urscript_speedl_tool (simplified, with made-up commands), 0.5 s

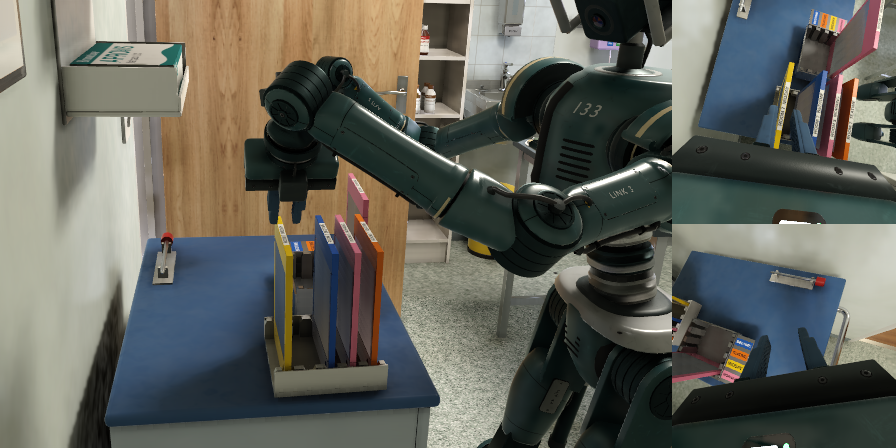R -102 377 1384, -50 76 -41, -62 1 78, 40. L -57 323 911, -10 85 52, 99 0 17, 19. Base. Camera 1510, 1 35 94, 100 -3 0

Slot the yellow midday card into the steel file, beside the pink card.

right: speedl(in_tool([0.000, 0.000, 0.000, 0.00, 0.00, 0.00]), a=5)
right: rq_move(163)
left: speedl(in_tool([-0.008, 0.001, 0.078, 0.00, 0.00, 0.00]), a=5)
left: rq_move(211)
set_base([0.000, 0.000, 0.000])
